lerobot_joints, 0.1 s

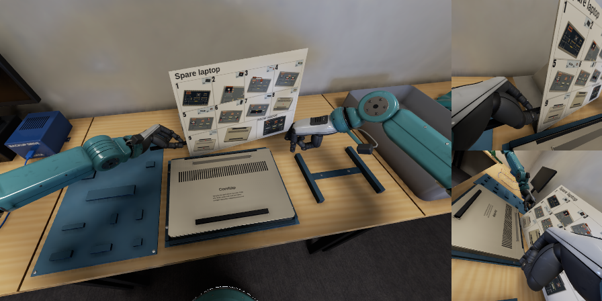R joints 60 45 -47 90 92 -65 -45, 550 -188 98, 4 13 -99, 31 94 14, 0, tips 21 44 80, 17 48 124, 6 44 75. L joints 52 55 -63 100 43 -20 86, 584 178 69, 17 -77 -62, -98 -21 0, 1, tips 17 -36 124, 16 -58 126, 7 -45 62. Torso joints 226. Base. Camera 179 4 530, 63 3 -77, 4 -100 0
{"right_j1.pos": 60.2, "right_j2.pos": 45.5, "right_j3.pos": -47.3, "right_j4.pos": 90.1, "right_j5.pos": 92.1, "right_j6.pos": -65.4, "right_j7.pos": -44.5, "right_grip.pos": 0, "right_thumb_x.pos": 20.9, "right_thumb_y.pos": 43.8, "right_thumb_z.pos": 80.4, "right_index_x.pos": 17.2, "right_index_y.pos": 47.5, "right_index_z.pos": 124.5, "right_middle_x.pos": 5.9, "right_middle_y.pos": 43.6, "right_middle_z.pos": 74.7, "left_j1.pos": 52.3, "left_j2.pos": 55.5, "left_j3.pos": -63.5, "left_j4.pos": 100.4, "left_j5.pos": 42.5, "left_j6.pos": -20.0, "left_j7.pos": 85.9, "left_grip.pos": 1, "left_thumb_x.pos": 17.2, "left_thumb_y.pos": -35.7, "left_thumb_z.pos": 124.3, "left_index_x.pos": 16.3, "left_index_y.pos": -58.0, "left_index_z.pos": 125.7, "left_middle_x.pos": 6.5, "left_middle_y.pos": -45.0, "left_middle_z.pos": 62.2, "t1.pos": 225.6, "forward.pos": 0.0, "left.pos": 0.0, "turn_left.pos": 0.0}

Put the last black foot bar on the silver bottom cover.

{"right_j1.pos": 60.1, "right_j2.pos": 45.5, "right_j3.pos": -47.3, "right_j4.pos": 90.3, "right_j5.pos": 92.1, "right_j6.pos": -65.3, "right_j7.pos": -44.5, "right_grip.pos": 0, "right_thumb_x.pos": 21.1, "right_thumb_y.pos": 44.3, "right_thumb_z.pos": 81.0, "right_index_x.pos": 17.2, "right_index_y.pos": 47.4, "right_index_z.pos": 124.5, "right_middle_x.pos": 5.9, "right_middle_y.pos": 43.6, "right_middle_z.pos": 74.6, "left_j1.pos": 45.9, "left_j2.pos": 48.1, "left_j3.pos": -56.6, "left_j4.pos": 105.2, "left_j5.pos": 30.3, "left_j6.pos": -29.3, "left_j7.pos": 92.2, "left_grip.pos": 0, "left_thumb_x.pos": 17.2, "left_thumb_y.pos": -45.3, "left_thumb_z.pos": 121.3, "left_index_x.pos": 17.9, "left_index_y.pos": -47.5, "left_index_z.pos": 122.2, "left_middle_x.pos": 6.5, "left_middle_y.pos": -45.0, "left_middle_z.pos": 62.1, "t1.pos": 225.6, "forward.pos": 0.0, "left.pos": 0.0, "turn_left.pos": 0.0}
